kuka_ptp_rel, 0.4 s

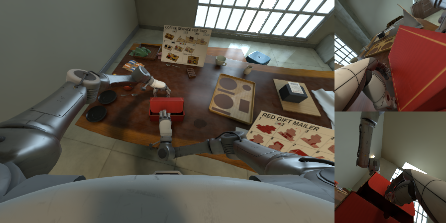R joints 32 16 -98 78 -69 -99 120, 512 23 123, 92 0 -38, 38 0 92, 0, tips 19 52 133, 26 61 135, 7 58 133, -11 44 65. L joints 67 27 -103 44 -23 42 90, 684 37 77, -7 -7 -99, -14 99 -6, 60, tips 12 -13 134, 26 -89 135, 7 -89 135, -11 -43 71. Torso joints 820. Base. Head 0 57. Camera 126 0 755, 54 0 -84, 0 -100 0

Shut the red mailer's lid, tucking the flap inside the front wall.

R: PTP_REL {A1 0.72, A2 1.51, A3 2.71, A4 3.91, A5 6.27, A6 5.13, A7 -2.55}
R: SET_thumb({thumb_x 0.0, thumb_y 1.4, thumb_z -2.5})
R: SET_index({index_x -0.9, index_y -2.0, index_z -1.5})
R: SET_middle({middle_x 0.1, middle_y -1.8, middle_z -1.6})
L: PTP_REL {A1 -0.02, A2 -0.03, A3 0.01, A4 -0.07, A5 0.02, A6 0.04, A7 -0.03}
L: GRIP(60.2)
